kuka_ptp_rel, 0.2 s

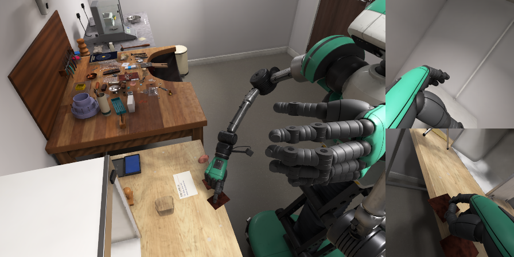R joints 34 48 -65 97 65 -25 -15, 456 -92 -6, 14 18 -97, 60 76 23, 0, tips 33 78 94, 28 109 122, 5 40 64, -10 37 59, -22 38 55. L joints 57 16 5 126 11 -87 77, 498 267 660, 86 -50 -11, -50 -81 -31, 96, tips 15 12 123, 21 -106 124, 4 -106 125, -13 -107 122, -28 -104 102. Torso joints 392. Camera 645 467 854, -13 -74 -66, -97 22 -5

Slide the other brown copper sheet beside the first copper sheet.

R: PTP_REL {A1 0.73, A2 -0.81, A3 0.54, A4 0.45, A5 -1.35, A6 -1.59, A7 1.74}
L: PTP_REL {A1 -0.03, A2 0.02, A3 0.07, A4 -0.02, A5 0.05, A6 0.03, A7 -0.03}
